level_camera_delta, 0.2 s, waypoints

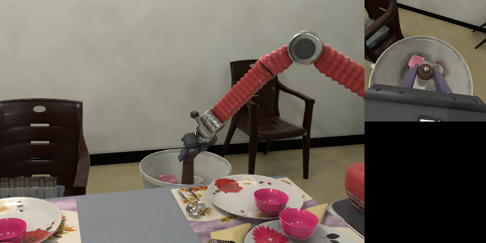R 36 646 1620, -32 74 59, 88 0 48, 47. Camera 1378, 1 29 96, 100 -3 0

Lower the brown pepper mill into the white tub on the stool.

R500540500500500500490
